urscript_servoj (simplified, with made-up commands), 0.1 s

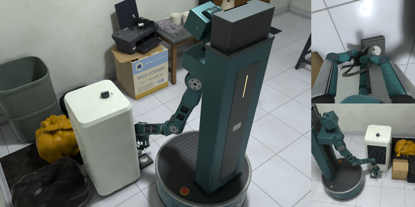R joints -33 11 59 -42 -65 -89, 414 138 103, -1 1 -100, -75 66 1, 17, tips 0 -24 152, -1 0 141, -23 13 152. Torso joints 150. Camera -708 746 1525, 65 -42 -64, -57 -82 -4
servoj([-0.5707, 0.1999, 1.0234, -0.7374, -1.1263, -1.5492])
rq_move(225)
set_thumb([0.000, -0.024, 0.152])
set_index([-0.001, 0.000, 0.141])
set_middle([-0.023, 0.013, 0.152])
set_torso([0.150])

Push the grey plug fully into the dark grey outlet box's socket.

servoj([-0.6083, 0.1386, 1.0767, -0.7643, -1.1434, -1.3440])
rq_move(251)
set_thumb([0.000, -0.005, 0.143])
set_index([0.000, 0.000, 0.141])
set_middle([0.005, -0.001, 0.136])
